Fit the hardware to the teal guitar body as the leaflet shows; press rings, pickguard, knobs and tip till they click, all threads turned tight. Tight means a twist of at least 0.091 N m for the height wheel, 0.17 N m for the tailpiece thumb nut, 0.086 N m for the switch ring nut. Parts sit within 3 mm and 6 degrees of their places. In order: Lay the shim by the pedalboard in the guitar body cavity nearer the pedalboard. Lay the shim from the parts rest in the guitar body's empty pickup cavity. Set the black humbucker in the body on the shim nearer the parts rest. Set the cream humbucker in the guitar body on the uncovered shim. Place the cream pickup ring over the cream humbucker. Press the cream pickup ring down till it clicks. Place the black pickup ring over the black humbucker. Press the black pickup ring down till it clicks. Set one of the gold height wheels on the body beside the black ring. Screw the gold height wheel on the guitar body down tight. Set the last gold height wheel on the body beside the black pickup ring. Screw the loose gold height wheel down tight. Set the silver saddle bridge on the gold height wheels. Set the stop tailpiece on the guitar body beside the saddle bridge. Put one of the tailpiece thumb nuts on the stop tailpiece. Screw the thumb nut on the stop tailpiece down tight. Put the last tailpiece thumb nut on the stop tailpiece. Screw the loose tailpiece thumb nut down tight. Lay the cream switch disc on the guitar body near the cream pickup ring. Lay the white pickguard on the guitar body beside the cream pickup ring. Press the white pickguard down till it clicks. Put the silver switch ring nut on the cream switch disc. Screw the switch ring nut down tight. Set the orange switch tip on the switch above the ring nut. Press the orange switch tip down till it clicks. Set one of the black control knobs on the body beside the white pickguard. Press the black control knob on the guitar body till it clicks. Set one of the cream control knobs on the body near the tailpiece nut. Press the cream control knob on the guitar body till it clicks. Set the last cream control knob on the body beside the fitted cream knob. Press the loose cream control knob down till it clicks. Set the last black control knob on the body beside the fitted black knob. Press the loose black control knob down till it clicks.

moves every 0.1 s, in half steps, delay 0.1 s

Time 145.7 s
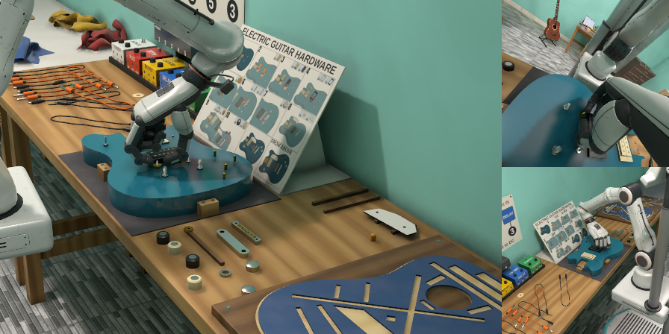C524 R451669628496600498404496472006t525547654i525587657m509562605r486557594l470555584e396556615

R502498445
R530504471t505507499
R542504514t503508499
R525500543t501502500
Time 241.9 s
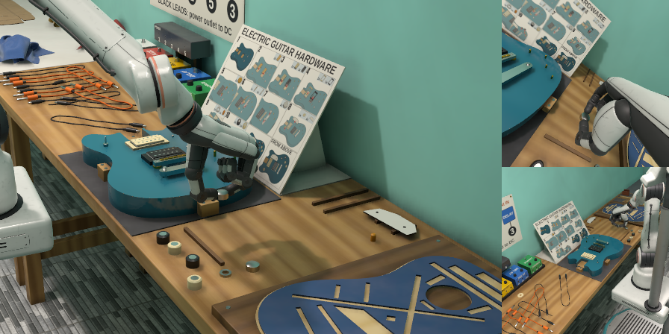C524 R488660580504600501586496551008t525546654i525586656m509564589r486561580l469559572e376550599

R467498626
R468500622
R469502616
R474502601
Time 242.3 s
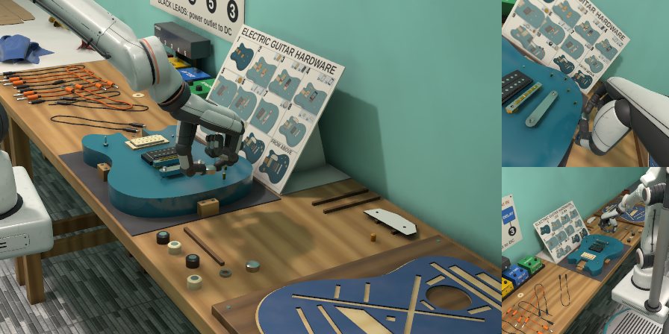C524 R481660607504600501586496551008t525546654i525586656m509564589r486561580l469559572e363549605

R479504584
R486506558
R492508533
R496506513
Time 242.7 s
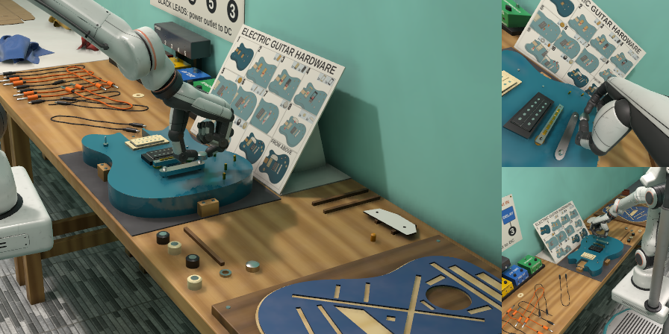C524 R477661623504600501586496552008t525546654i525586656m509564589r486561580l469559572e358549605

R497504504
hold
hold
hold
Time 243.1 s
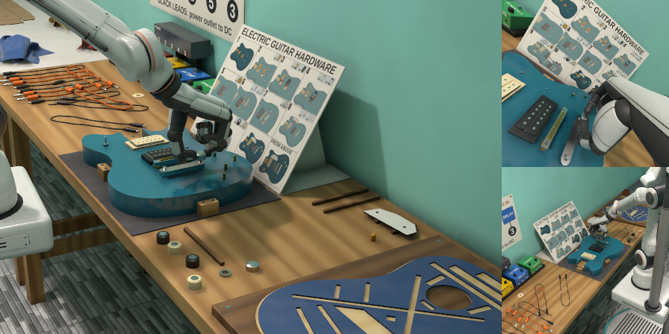C524 R476662624504600502586496552008t525546654i525586656m509564589r486561580l469559572e359549605

hold
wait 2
R500498498
hold
hold
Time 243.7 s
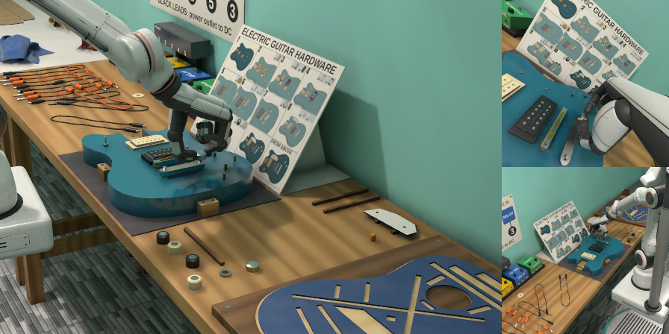C524 R477662624504600502586495552008t525546654i525586656m509564589r486561580l469559572e359549605

R500500500
R497502504
R497504508
R497504508
hold
